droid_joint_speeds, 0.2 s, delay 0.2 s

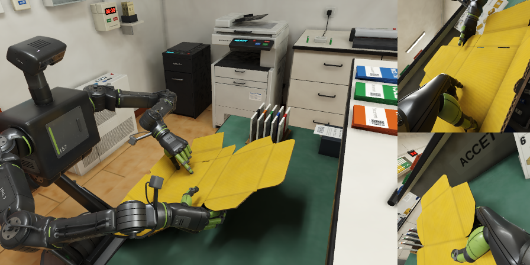R joints 72 31 -53 61 98 -45 55, 698 -100 908, 5 96 -27, 96 -12 -26, 71, tips 15 4 124, 21 90 125, 4 90 125, -12 90 122, -27 89 109. L joints 71 43 -72 122 30 -69 48, 523 85 824, 43 0 -90, -79 48 -38, 57, tips 15 2 125, 14 -97 126, 6 -44 72, -10 -40 64, -22 -39 58. Torso joints 221. Base. Camera 921 -613 1460, -36 77 -52, 92 40 -5

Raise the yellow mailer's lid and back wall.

[-0.20, 0.32, 0.03, 0.66, -0.07, 0.39, -0.05, 0.26, 0.000, 0.000, 0.000, 0.000, 0.000, 0.000, 0.000, 0.000, 0.000, 0.000, 0.000, 0.000, 0.000, 0.000, 0.000, 0.13, -0.09, 0.04, -0.30, 0.59, -0.06, -0.23, 0.61, -0.003, 0.010, -0.001, -0.002, -0.008, -0.001, 0.000, 0.000, -0.005, 0.000, 0.000, -0.007, 0.000, -0.003, -0.006, 0.000, 0.000, 0.000, 0.00]
